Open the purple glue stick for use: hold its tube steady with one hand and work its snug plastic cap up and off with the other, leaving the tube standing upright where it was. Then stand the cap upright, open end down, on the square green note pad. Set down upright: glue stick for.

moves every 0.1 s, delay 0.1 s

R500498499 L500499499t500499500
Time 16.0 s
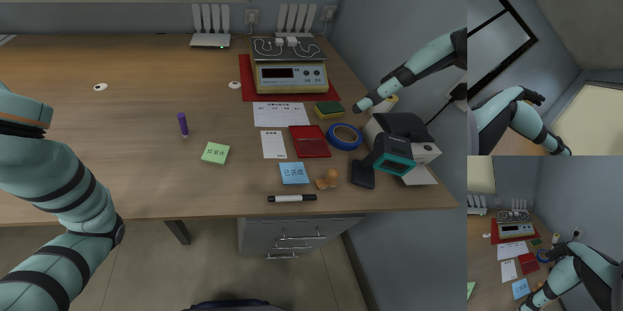C552 R550530304462587531574509566081t513490603i518589604m503590605e613490238 L419507316475483595593523528080t513510603i518411604m503411605e437593279

R504500499t500501500i500499500m500499500 L501500500i500501500m500501500
R510503499500499501500 L503503502501501500500t501500500
R519507499501497503500t500503501i500498501m500499500 L507507504502502500500t500499500m500502500
R527510500501496504500t500502501m500497500 L510511507503502499500t500498501i500501501m500503500
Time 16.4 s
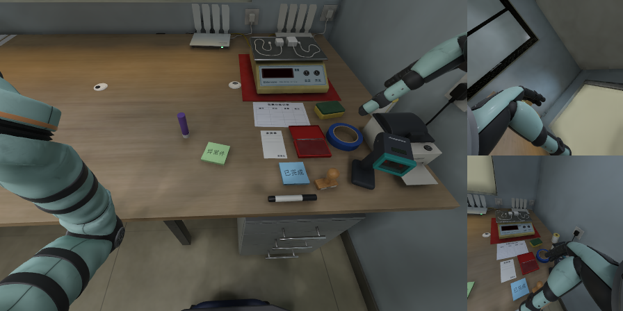C552 R555532304460586530573510568081t513491604i518588605m503589605e620496237 L421509317477481595593523527080t513509603i518412604m503412605e437595277

R534515503501494505500t500501501m500498500 L512514509503503499500t500498501m500502500
R539521506501491506500t500501500i500498500m500498500 L514517511503505500500i500502501m500502500
R535526510502489507500i500499500 L515522513503506500500
R527529515503487508500t500499500e519575495 L515526515503507499500t500499500
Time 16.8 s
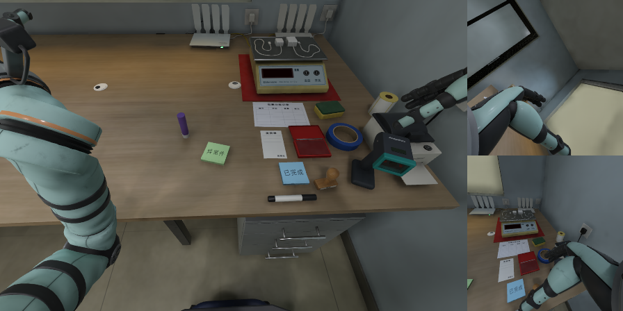C552 R569542307447581526561516577081t513492604i518585605m503586605e635528237 L427517322483477596595521522080t513508604i518414605m503414605e433601270

R513528519504485507500t500501500i500498500m500499500e509551494 L513529515503508499500t500497501i500501500
R498526522505484506500t500506502i500495502m500497501 L512530515502509500500t500492502i500504501m500502500
R484524526506484505500t500501500i500499500m500499500 L511531515501510500500t500499500i500501500m500501500
R473523529506485505500t500507502i500495501m500497500 L510532515500511500500t500494501i500502501m500502500
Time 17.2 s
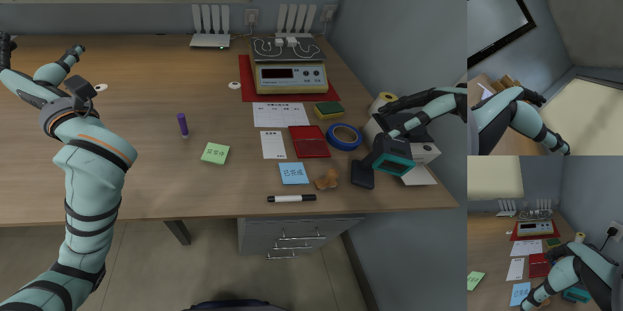C552 R570554318434574516539515591076t513495605i518583606m503585606e637544238 L434531330495473596597520510074t513503606i518417606m503415605e425606261

R466520529506486504500t500500499i500500499e492506533 L509532515500511500500t500502499i500501499m500502500
R462516528506487502500t500505501i500502499e488517542 L509532515499511501500t500496501i500503501m500503501
R459514527506489501500t500512501i500498500m500496500e483525546 L508532515498512501500t500489501i500508501m500505500
R456512525505490500500t500499499i500504498m500499500e478528547 L507532514497512501500t499500500i500499500m500501500
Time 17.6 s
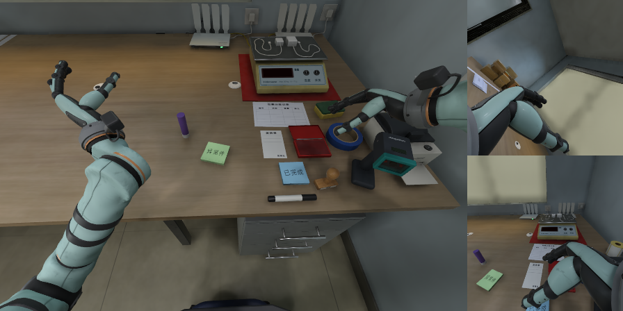C552 R553563330429570507519509598067t513501606i517578607m503582605e632550254 L439546337512474596598521493067t513499606i518420607m504419606e416607252

R454511524505490500500t500497499i500505498m500499500 L506533513496512502500t500495500i500504500m500502500
R454509523505491499500i500507498 L506533513495513502500t500507498i500496498
R454508522505492498500t500498499i500505498m500499500 L505532512494513501500t500504499i500497499m500501500
R454508522504493497500i500504498 L504531512494512502500t500492500i500504500m500505499
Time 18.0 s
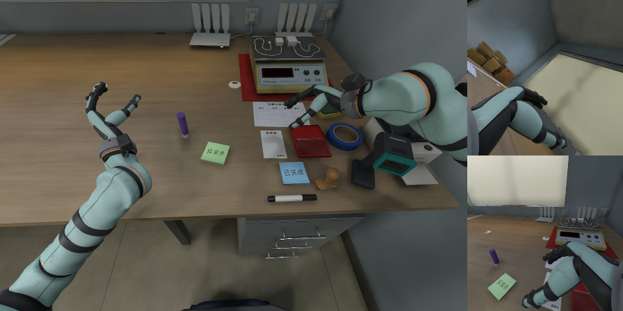C552 R533569341430571501503502600069t513498605i517579607m503581605e619559273 L443562343530481593594521474067t513500605i518419606m504420606e407605247

R454508522504494497500t500501500i500505498m500498500 L504531512493512502500t500502500i500499500m500500499
R453507522504494497500t500508501i500502500m500497500 L504530512492512502500t500493500i500506500m500502500
R453507521503495496500t500502500i501506498m500498500 L504528511491511502500t500504498i500499499m500499500
R453507521503495495500i501502499 L504527511491510501500t500500499i500501500m500503500
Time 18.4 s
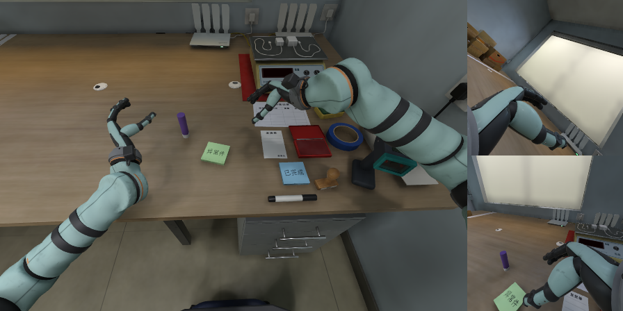C552 R512573351434575496493498600064t513503605i517581607m503578605e602562288 L446576349546493588587520456060t513495605i518423606m504422605e400600246

R453506521503496495500i500501499m500499500e452501525 L505527511491510501500t500491500i500506500m500506500
R454506520503497494500t500500499i500497500 L504527511490510501500t500501500i500499500m500501500
R454507520502497494500t500501500m500498500 L504526510489509501500t499500500i500499500m500500501
R453506520502497493500t500502500i500497499 L505524510490508501500t500504499i500500499m500499500
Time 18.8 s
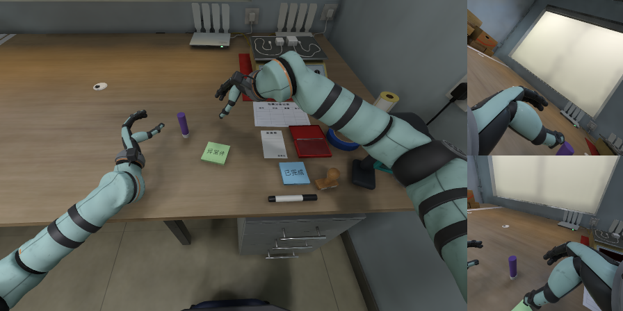C552 R491578360442581494485497599064t513502604i518580606m503577605e581560298 L448590354559506581580513441058t513495605i518423606m504425605e396596248

R454506519502500492500i500498499m500498500 L506522509490508501500
R456507517501503492500t500502500i500497500 L505520508490506501500i500499500
R461507515500504491500t500503500i500499500 L505517507492504500500t500499500i500501500
R467506513500504491500t500509501i500496501m500497500 L506514506493502500500m500501500
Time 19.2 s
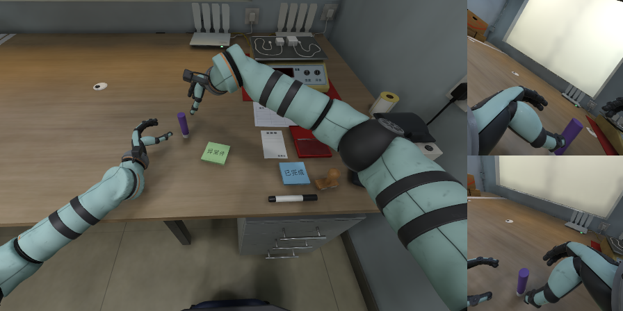C552 R471582367453588493485499599060t513504604i518577605m503576605e555553302 L451600358566516573574504433059t513496604i518424605m504425605e395593252

R476504509501504493500t500502500i500499500m500499500 L506512505494501501500t500496500i500502500
R486502505501504494500t500506500i500496500m500497500 L505508504495500501500t500491500i500504500m500503500
R494500503501503496500t500497500i500498500m500499500 L504504502t500497500i500502500m500501500
Rt500497500i500499500 Lt500502500i500501500m500501500
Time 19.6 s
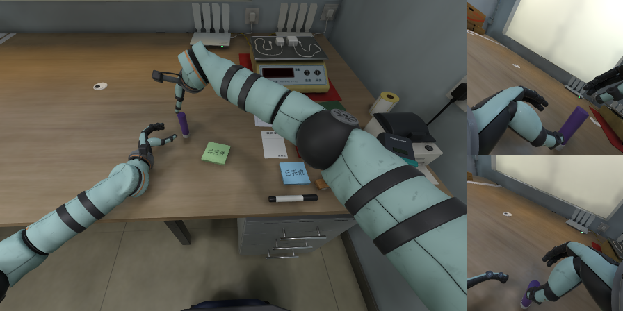C552 R463585371461592495488500599052t513509605i518573606m504573605e539548299 L453605360566522572574500432049t513490604i518428605m504427605e397592255

Rm500501500
hold
hold
hold
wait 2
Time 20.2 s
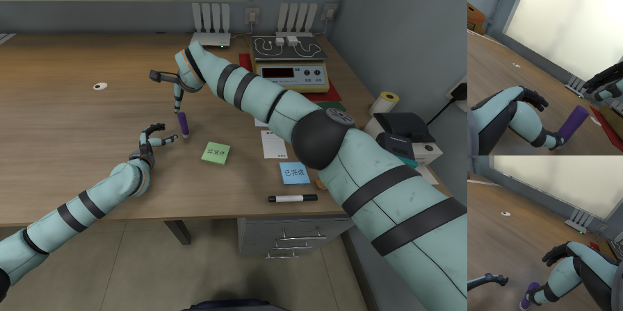C552 R463585371461592496489500599056t513505605i518573606m504574605e538548299 L453605360566522572574500432054t513494604i518428605m504427605e396592255

R503497497 L502497498
R503496497
R503497498
hold
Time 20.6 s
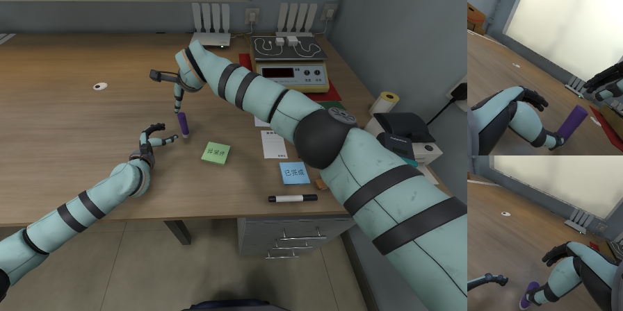C552 R463584371461592496489500599056t513505605i518573606m504574605e539548299 L453605360566522572574500432054t513494604i518428605m504427605e396592255

L501498499
hold
R502499498 L503499500t500499500
R502501497e498499500 L507502504500501500500t500494500i500504500m500502500
R502503497e499498500 L512504508t500498500i500502500
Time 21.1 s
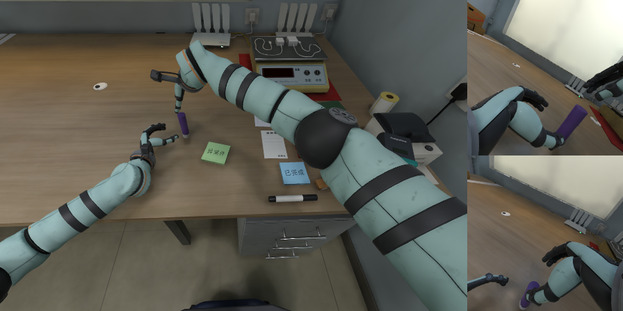C552 R463585371461592496489500599056t513505605i518573606m504574605e540548300 L454606361567522571573500432052t513493604i518429605m504428605e398592256

R502504497 L515504511t500498500m500501500
R502504497 L516503512t500493500i500505500m500503500
R502504497 L514502511t500497500i500503500m500504500
R501503497 L512500509499500501500t500497500i500504500m500505500
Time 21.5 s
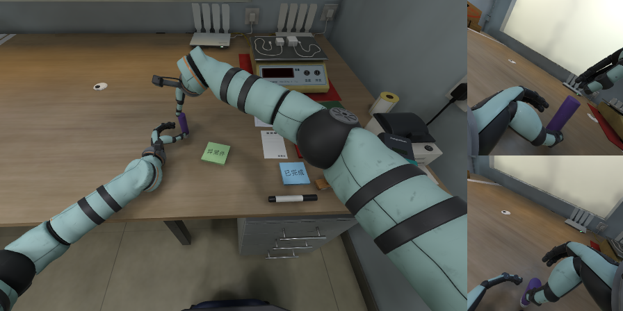C552 R464588370461592496489500599056t513505605i518573606m504574605e541548300 L460608366567522571573500432042t513487604i518433605m504431605e404594261

R501502497 L509499507t500499500i500501500m500501500
R502501497 L506498504500500500500t500493499i500505499m500501499
Lt500499500i500501500m500501500
Lt500494500i500505500m500504500
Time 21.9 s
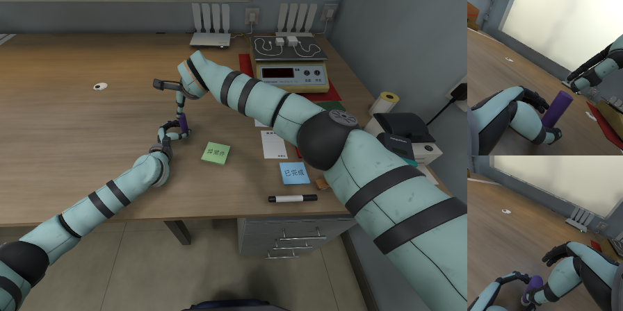C552 R464589370461592496489500599056t513505605i518573606m504574605e541549300 L463608369567523571573500431035t513484604i517437605m504434605e407594263

L500498499t500500501i500501501m500501501
Lt500496500i500505500m500505500
Lt500496500i500505500m500505500
Li500506500m500505500
Lt500496500i500505500m500505500
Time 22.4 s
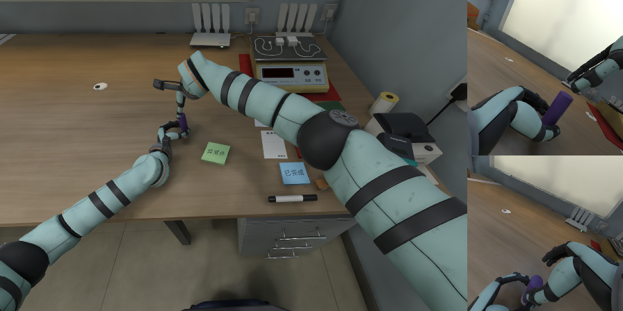C552 R464589370461592496489500599056t513505605i518573606m504574605e541549300 L463608369567523571573500432026t513479604i517442605m504439605e407594263

Lt500496500i500505500m500505500
Lt499499500i500506500m500505500
Lt500501500i500501500m500505500
Lm500505500
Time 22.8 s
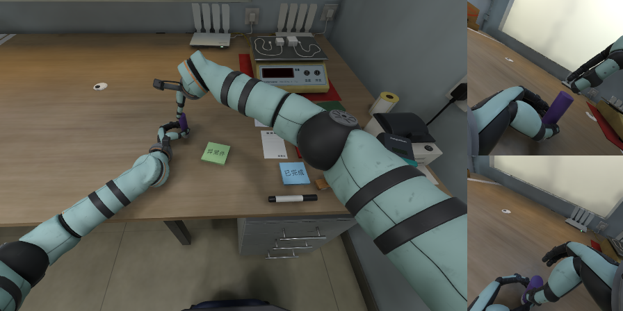C552 R464589370461592496489500599056t513505605i518573606m504574605e541549300 L463608369567523571573500432021t513479605i518446606m504445605e407594263

Lt500498500i500504499m499500500
Lt500490498i500508498m500501499
Lt501482495i500512496m500503498
Lt501478493i499514495m500506497
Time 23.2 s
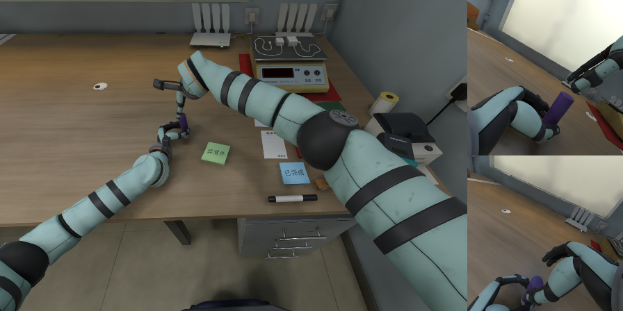C552 R464589370461592496489500599056t513505605i518573606m504574605e541549300 L463608369567523571573500432019t513478605i518447606m503446605e407594263

hold
hold
R502504498499500500500t500503500i500496500m500496500
R502510497t500504500i500498500m500498500 Li500514495
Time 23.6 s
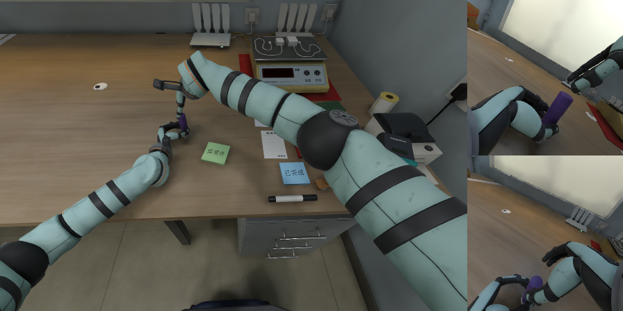C552 R464590370461592495489500599055t513506605i518573606m504573605e541550300 L463608369567523571573500432018t513478604i517447605m503446605e407594263

R502514497500500501500t500501500i500500499m500498500
R502515498t500504500i500496500m500495500
R502513498
R501508498
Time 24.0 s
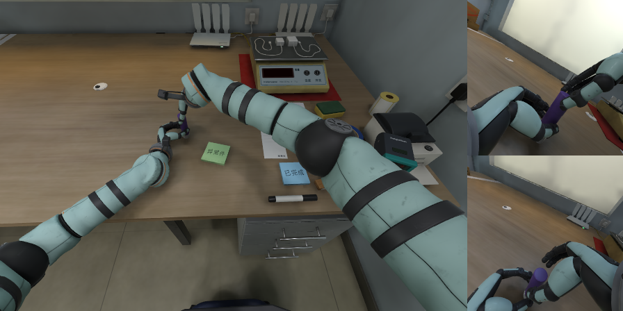C552 R464597369461592495489501599046t513510605i518569605m504568605e541554299 L463608369567523571573500432018t513478604i518447605m503446605e407594263

R501503498t500503500i500497500
Rt500510499i500493499m500496499
R502498498t500501500i500498500m500499500
Rt500501500i500498500m500498500
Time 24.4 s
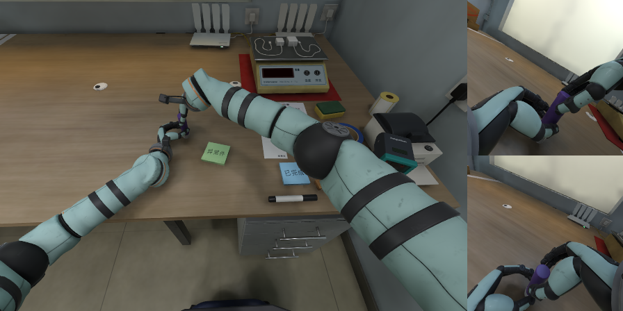C552 R464598369461592495489500599035t513516604i518563605m504565605e541554299 L463608369567523571573500432018t513478604i518447605m503446605e407594263

Rt500504500i500495500m500495500
Rt500504500i500495500
Rt500505500i500495500m500495500
Rt500504500i500495500m500495500
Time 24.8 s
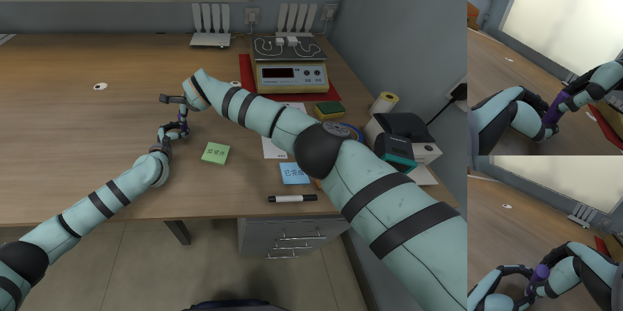C552 R464598369461592495489500599029t513518605i518559605m504560605e541554299 L463608369567523571573500432018t513478604i518447605m503446605e407594263

Rt500504500i500495500m500495500
Rt500505500i500495500m500495500
Rt500502500i500495500m500495500
Rt500499500i500500499m500495500
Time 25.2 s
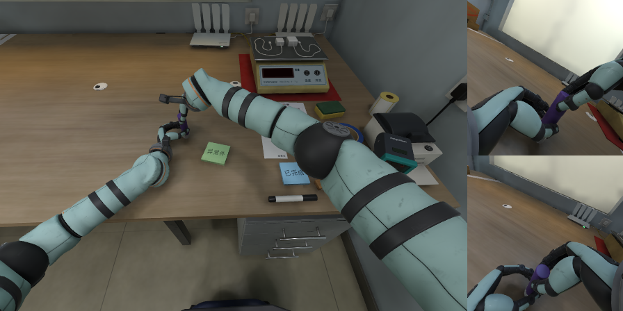C552 R464598369461592495489500599021t513521605i518555606m504555605e541554299 L463608369567523571573500432018t513478604i518447605m503446605e407594263

Rt500505499i500496499m500499500
Rt501515496i500492497m500498498
Rt502522493i500488496m500496497
Rt501517495i499490497m500496498
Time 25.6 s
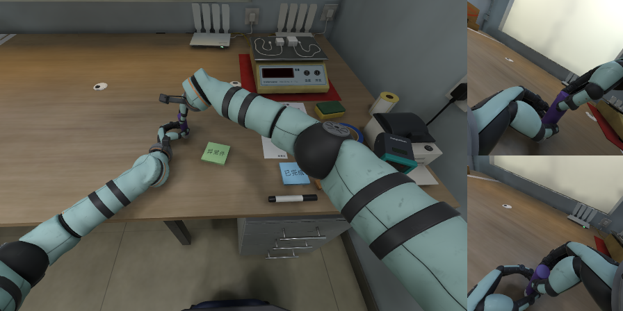C552 R464598369461592495489500599018t513523604i518553605m503554605e541554299 L463608369567523571573500432018t513478604i518447605m503446605e407594263

Rm500495498
Rt501514496i499490497
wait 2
R502497498
R502495498
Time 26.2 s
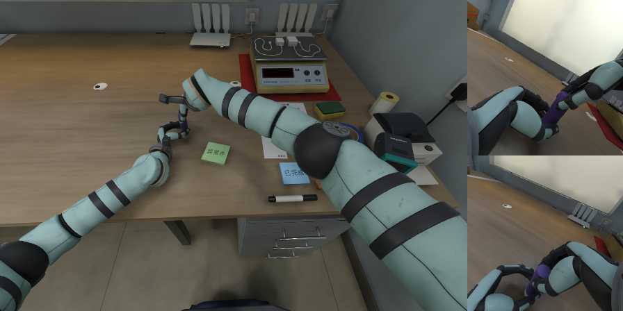C552 R464598369461592495489500599018t513523604i518553605m503554605e541554299 L463608369567523571573500432018t513478604i518447605m503446605e407594263

R501493498
R501492498t501516495
R501491498t501518494i499488496m501494498
R502489499t502520493i499486495m501493497 Li499515495m501505499
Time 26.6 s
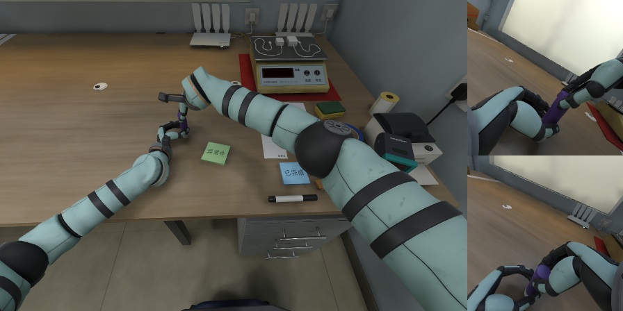C552 R464597369461592495489501599018t512524604i518553605m503555605e541553299 L463608369567522571573500431018t514478605i518448605m503446604e407594263

R502488499t502521493m501492497
R502490498t502517494i499488496m500493497
R501490498t502514496i499491497m500494498
R501489498
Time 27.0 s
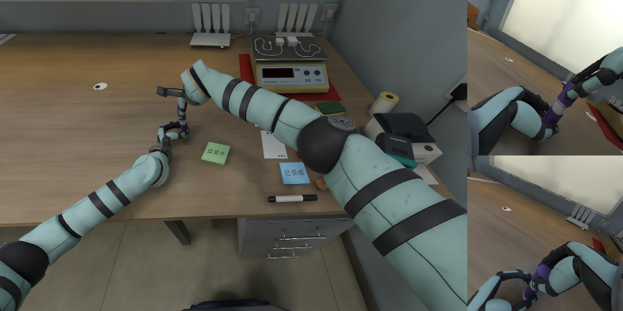C552 R464592369461592495489500599018t513523604i517553605m503554605e542551300 L463608369567523571573500432018t513478604i519448606m504446605e407594263

R502488498
R502487498i500490497
R502489499
R501492498
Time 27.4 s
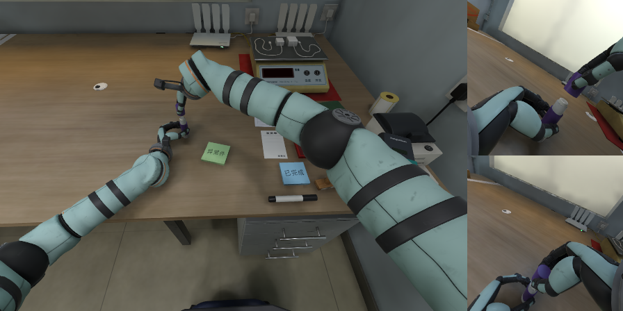C552 R464588369461592495489500599018t513523604i518553605m503554605e542548300 L463608369567523571573500432018t512478604i519448606m504446605e407594263

R501495498
Lt503480494
hold
hold
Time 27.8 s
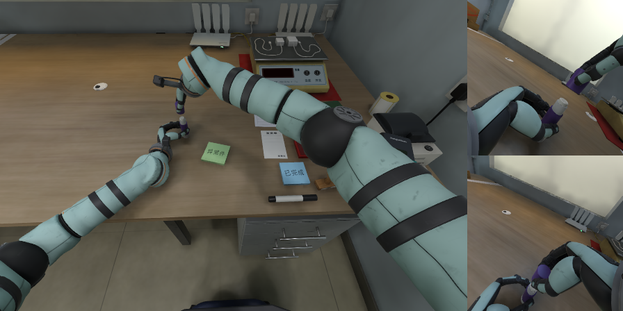C552 R464587369461592495489500599018t513523604i518553605m503554605e542548300 L463608369567523571573500432018t513478605i519448606m504446605e407594263

R505493496500499499500 Lt501490497i499508497m500503499
R509489492500497499500 Lt499500500i500501500m500499500
R517491487500496499500 Lt500501500i500499500
R525496482500495499500t501516495e536506505 Lt500501500i500498500m500498500
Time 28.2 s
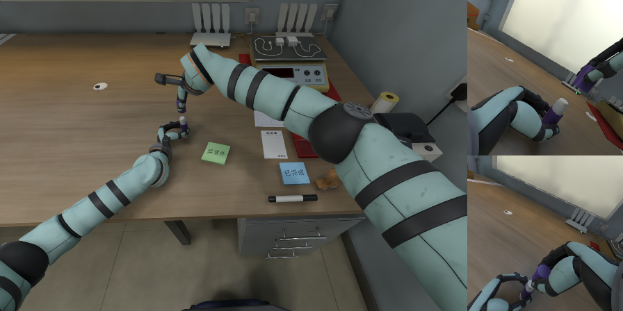C552 R468584366462592494485500599018t513523604i518553605m503554605e549547302 L463608369567523571573500431021t513480605i519447606m504445605e407594263

R532502477500493499500t501518494i499488496m500494498 Lt500501500i500498500m500498500
R535508474500493498500t501520493i499487495m500493497 Lt500502500i500497500m500497500
R534516474500493498500t502521493 Lt500507500i500490500m500492500
R531522477500493498500 Lt500501500i500496500m500498500
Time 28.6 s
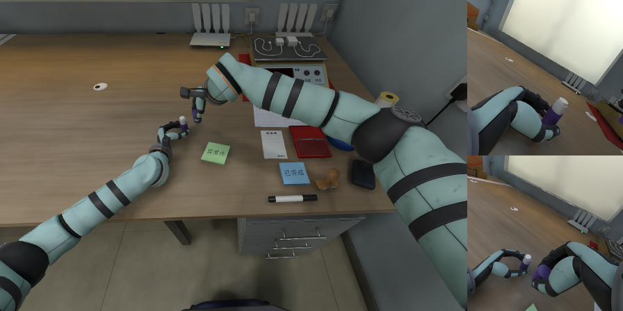C552 R482588356465593492476499597017t513524604i517553605m503554605e569551302 L463609369567523571573500431028t513482605i519442606m504441605e406594263

R523525483499495498500 L496498495t500505500i499493499m500494500
R515525489499497499500 L492496490t500501500i499499499m500499500
R508520493t501518494i500489496m501494498 L487494484t500507500i499493500m500493500
R503514496499499500500t501514496i500491498m501495499 L484492478t500502500i500499500m500498500
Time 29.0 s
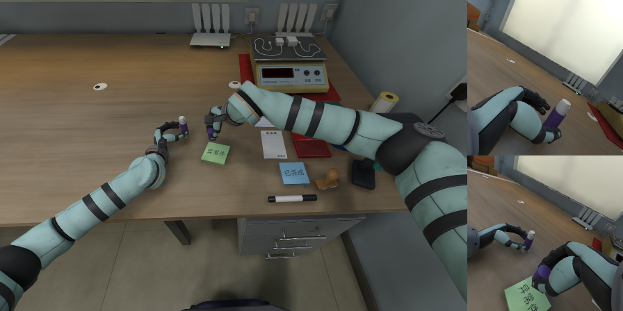C552 R489599351467594490471500596017t513523604i518553605m503554605e578557300 L459607365567523571573500432037t512486605i518436605m504436605e402593260

R501507498 L482488472499499501500t500507500i500494500m500493500
Ri499491497m500494498 L481482468498498502500t500502500i500498500m500498500
L485476466497496503500t500507500i500493500m500493500
L492472468495494505500t500502500i500498500m500498500
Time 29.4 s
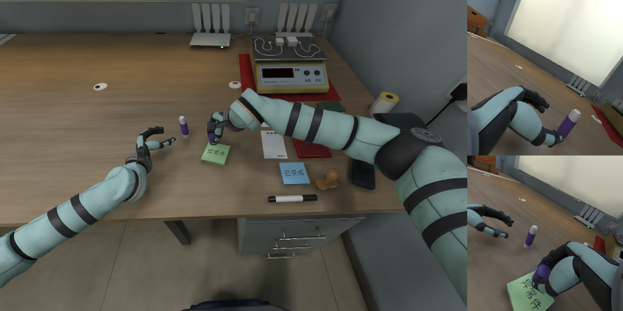C552 R489601351467594489470501596018t513523604i518553605m503554605e578558300 L451601352563527573576500434047t512491605i518431606m504431606e390587252

L498473476493494506500t500505500i500494500m500495500
L502478484493494505500t500502500i500497500
L504485490495495504500t500504500i500496500m500496500
R501499499 L504490494496497503500
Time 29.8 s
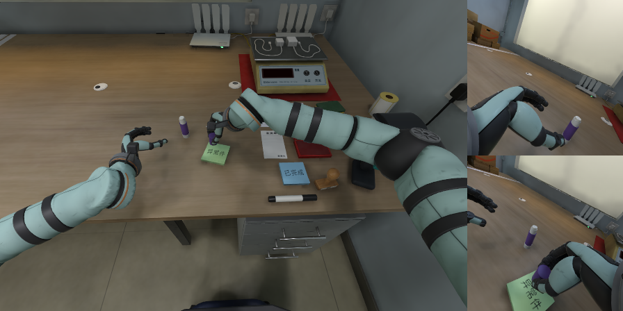C552 R489601351467594489470501596018t513523604i518553605m503554605e578558300 L450592344554538575581500442056t512495605i518426606m504426606e386580254

L502494497498498502500
hold
hold
R501498499
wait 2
R500498500
